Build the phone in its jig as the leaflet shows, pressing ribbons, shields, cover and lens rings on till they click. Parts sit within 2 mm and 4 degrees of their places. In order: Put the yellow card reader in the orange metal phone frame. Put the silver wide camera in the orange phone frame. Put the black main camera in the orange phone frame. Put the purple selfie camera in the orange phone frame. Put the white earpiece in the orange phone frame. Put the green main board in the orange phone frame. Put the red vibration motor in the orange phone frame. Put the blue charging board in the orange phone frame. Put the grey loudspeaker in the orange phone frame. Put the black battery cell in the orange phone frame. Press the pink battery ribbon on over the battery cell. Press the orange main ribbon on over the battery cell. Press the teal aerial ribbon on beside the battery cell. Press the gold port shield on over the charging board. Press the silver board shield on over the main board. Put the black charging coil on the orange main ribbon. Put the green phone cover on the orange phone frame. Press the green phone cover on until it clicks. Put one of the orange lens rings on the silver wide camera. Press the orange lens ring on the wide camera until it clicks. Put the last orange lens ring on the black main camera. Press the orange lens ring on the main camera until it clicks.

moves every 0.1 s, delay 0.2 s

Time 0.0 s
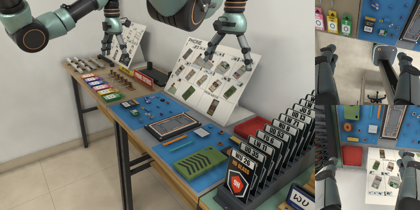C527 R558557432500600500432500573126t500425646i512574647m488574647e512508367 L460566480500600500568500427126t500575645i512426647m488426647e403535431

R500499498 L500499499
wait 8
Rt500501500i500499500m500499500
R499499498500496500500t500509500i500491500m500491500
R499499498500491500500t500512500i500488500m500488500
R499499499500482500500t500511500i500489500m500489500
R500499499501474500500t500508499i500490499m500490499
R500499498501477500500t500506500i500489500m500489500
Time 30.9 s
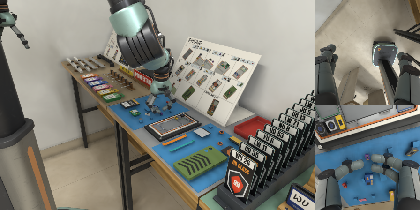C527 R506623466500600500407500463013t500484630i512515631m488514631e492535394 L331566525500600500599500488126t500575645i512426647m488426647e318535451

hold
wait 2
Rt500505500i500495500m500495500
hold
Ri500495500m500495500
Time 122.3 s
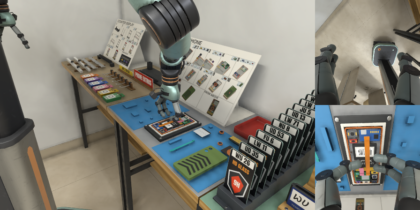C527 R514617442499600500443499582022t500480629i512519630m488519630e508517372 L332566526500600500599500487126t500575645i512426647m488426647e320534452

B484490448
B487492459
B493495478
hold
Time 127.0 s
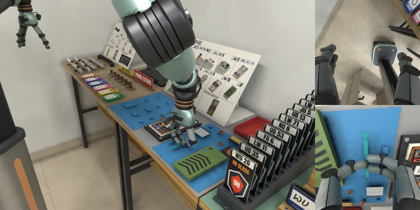C527 R523622412500600500444500583000t500491629i512507630m488507630e504519349 L356566527500600500596500472126t500575645i512426647m488426647e332535456

R490491549
R490495545
R492499534
R494500524
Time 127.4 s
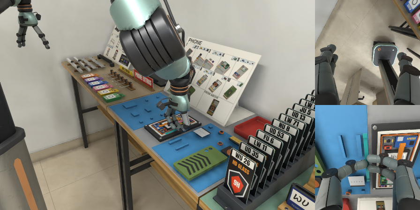C527 R519618430500600500444500583000t500491629i512507630m488507630e499529359 L356566527500600500596500472126t500575645i512426647m488426647e332535456

R497501513
R498501506
R499501502
hold
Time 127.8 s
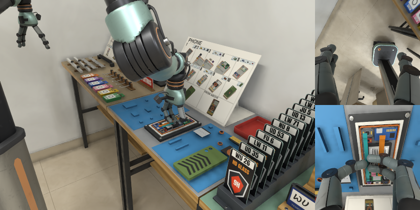C527 R518619437500600500444500583000t500491629i512507630m488507630e495533366 L356566527500600500596500472126t500575645i512426647m488426647e331535456

hold
hold
R500503499500501501500
R500506498499501501500
R499507499
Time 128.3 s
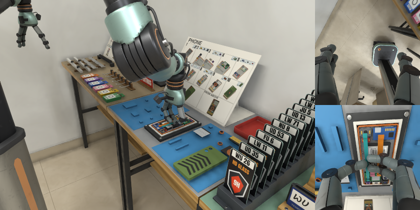C527 R518619437500600500444500583000t500491629i512507630m488507630e495533366 L356566527500600500596500472126t500575645i512426647m488426647e331535456

R499505500t500501500m500498498
R500503500500500500500
R500502499
R500501499
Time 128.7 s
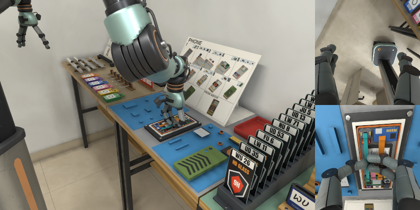C527 R517622437499600499445500583000t500491629i512507630m488507630e494534368 L356566527500600500596500472126t500575645i512426647m488426647e332535456

hold
hold
hold
R500502499
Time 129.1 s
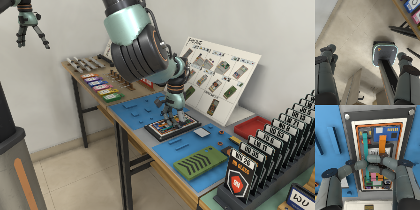C527 R518623437499600499445500583000t500491629i512507630m488507630e494534368 L356566527500600500596500472126t500575645i512426647m488426647e331535456

R500506499
R499508499
R499510499
hold
Rt500503500i500499501m500499501
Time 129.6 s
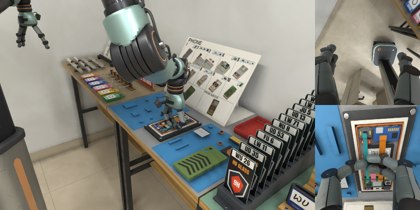C527 R518623437500600499444500583000t500490628i512507629m488507629e493535369 L355566526500600500596500472126t500575645i512426647m488426647e332534456

R500505498
R500501498
R500500498
R500499498
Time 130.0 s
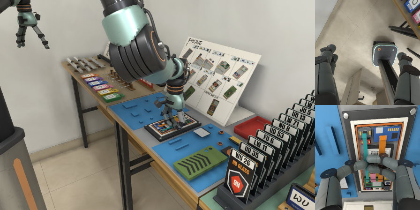C527 R518623437499600500445500583000t500490628i512507629m488507629e493535368 L356566526500600500596500472126t500575645i512426647m488426647e332535456

hold
hold
hold
hold
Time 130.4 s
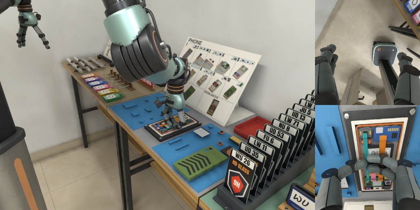C527 R518623437499600499445500583000t500491629i512507630m488507630e494534368 L356566527500600500596500472126t500575645i512426647m488426647e331535456

Rt500501500m500499500
Rt500499500i500499500m500499500
Rt500498500i500502500m500502500
Rt500497500i500503500m500503500
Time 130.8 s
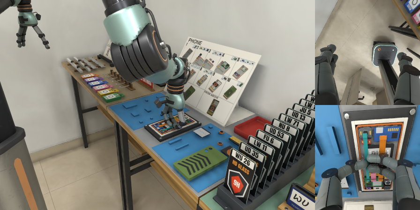C527 R518623437499600499445500583000t500490629i512507630m488507630e494534368 L356566527500600500596500472126t500575645i512426647m488426647e331535456

Rt500495500i500505500m500505500
R499499500t500490502i500511501m500510501
Rt500491501i500513501m500512501
Rt500495500i500513501m500513501
Ri500509501m500510502
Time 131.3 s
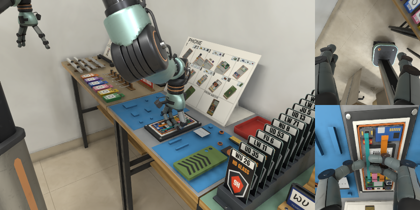C527 R518623437499600499445500583015t500482630i512514630m488514629e494534368 L356566526500600500596500472126t500575645i512426647m488426647e331535456

Ri500506501
Ri500504501
Ri500503501
Ri500502502m500503502
